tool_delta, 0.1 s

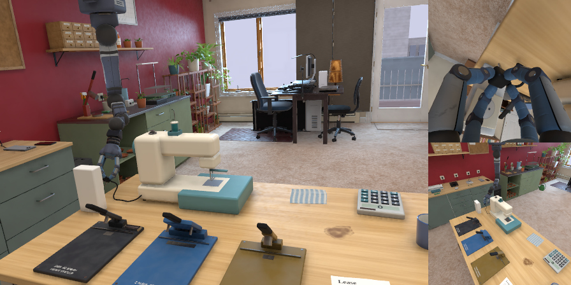R -520 492 1391, -14 83 -54, 86 -17 -48, 34, tips 0 -21 145, 18 2 145, 0 29 148, -19 2 145. Base. Camera 1345, -2 26 97, 100 7 0

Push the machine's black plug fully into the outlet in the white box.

R499502501500496489485t500530480i461499470m502448450r538501471 B500500500
